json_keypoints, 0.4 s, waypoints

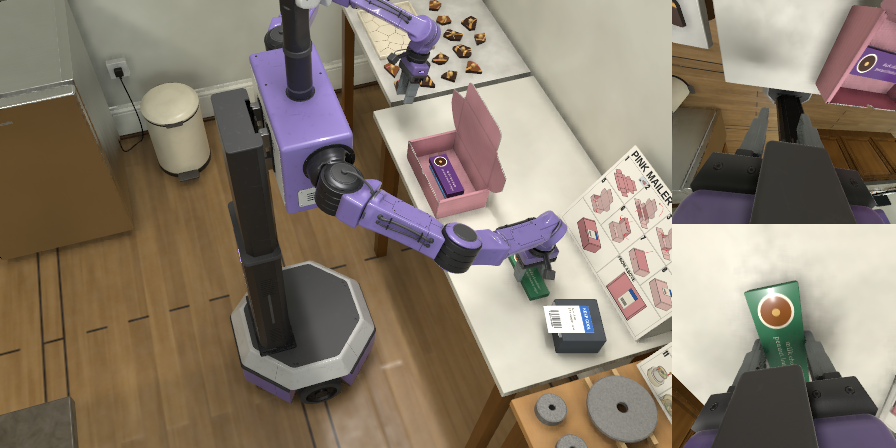R 577 -370 17, 0 -1 -100, 100 -2 0, 54. L 427 240 164, -26 -17 -95, 5 -99 16, 43. Base. Camera -202 -1156 1626, 16 56 -82, 96 -29 -1
{"right": {"points": [577.3, -369.9, 137.2, 539.5, -369.8, 17.4, 613.9, -371.2, 17.1]}, "left": {"points": [458.1, 260.2, 278.3, 428.9, 209.5, 169.0, 425.9, 271.2, 159.0]}, "base": [0.0, 0.0, 0.000]}

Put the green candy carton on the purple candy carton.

{"right": {"points": [577.5, -368.8, 206.2, 544.6, -368.9, 86.4, 609.0, -370.1, 86.0]}, "left": {"points": [458.1, 260.4, 278.3, 428.9, 209.7, 169.0, 425.9, 271.4, 159.0]}, "base": [-0.1, 0.0, 0.000]}
